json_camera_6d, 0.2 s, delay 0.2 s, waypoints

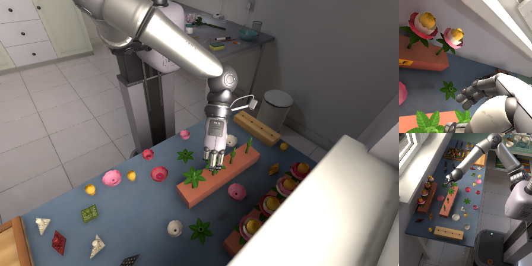R 42 71 512, -6 71 70, -15 69 -71, 29, tips 12 18 105, 20 60 106, 5 59 105, -8 34 55. Base. Camera 549, 6 -71 -70
{"arm": {"position": [0.042, 0.071, 0.512], "rotation": [0.987, 0.144, -0.066, -0.148, 0.691, -0.708], "gripper": 0.029, "thumb": [0.012, 0.018, 0.105], "index": [0.020, 0.060, 0.106], "middle": [0.005, 0.059, 0.105], "ring": [-0.008, 0.034, 0.055]}, "base": [0.000, 0.000, 0.000]}

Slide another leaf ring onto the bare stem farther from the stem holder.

{"arm": {"position": [0.022, 0.139, 0.467], "rotation": [0.987, -0.065, 0.147, 0.150, 0.697, -0.701], "gripper": 0.030, "thumb": [0.012, 0.017, 0.105], "index": [0.020, 0.060, 0.106], "middle": [0.005, 0.059, 0.106], "ring": [-0.008, 0.034, 0.055]}, "base": [0.000, 0.000, 0.000]}
